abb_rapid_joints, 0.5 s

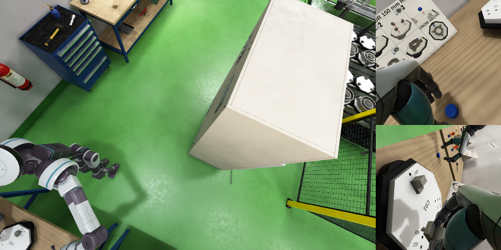R joints 51 46 -37 112 61 -55 -58, 725 -171 141, 65 -5 -76, 6 100 -2, 24, tips 21 36 153, 30 80 155, 6 81 154. L joints 117 64 -131 106 51 -27 52, 694 350 53, 3 -1 -100, -96 29 -3, 50, tips 22 -22 153, 30 -93 154, 6 -93 154. Torso joints 522. Base. Camera -265 916 1769, -33 -3 -95, -39 92 11
T_ROB_R: MoveAbsJ [50.8,46.4,-36.5,111.8,60.7,-55.4,-58.2], vmax, fine, tool0;
T_ROB_R: g_MoveTo 24.1;
T_ROB_R: Set_thumb [21.5,36.1,153.3];
T_ROB_R: Set_index [30.4,80.0,154.7];
T_ROB_R: Set_middle [5.9,81.2,154.4];
T_ROB_L: MoveAbsJ [117.2,63.6,-130.6,105.5,50.7,-26.9,51.6], vmax, fine, tool0;
T_ROB_L: g_MoveTo 50.5;
T_ROB_L: Set_thumb [21.7,-22.3,153.1];
T_ROB_L: Set_index [29.8,-93.1,154.4];
T_ROB_L: Set_middle [5.8,-93.2,154.3];
Set_torso [521.8];
Set_base [0.0,0.0,0.0];

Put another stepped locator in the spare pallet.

T_ROB_R: MoveAbsJ [64.9,32.5,-43.3,87.3,94.7,-73.0,-108.2], vmax, fine, tool0;
T_ROB_R: g_MoveTo 9.1;
T_ROB_R: Set_thumb [24.5,63.5,143.6];
T_ROB_R: Set_index [29.7,61.3,148.6];
T_ROB_R: Set_middle [6.5,72.2,151.4];
T_ROB_L: MoveAbsJ [116.9,63.5,-130.6,105.4,50.6,-26.6,51.6], vmax, fine, tool0;
T_ROB_L: g_MoveTo 50.3;
T_ROB_L: Set_thumb [21.7,-22.5,153.1];
T_ROB_L: Set_middle [5.8,-92.7,154.5];
Set_torso [522.6];
Set_base [0.1,0.1,0.0];
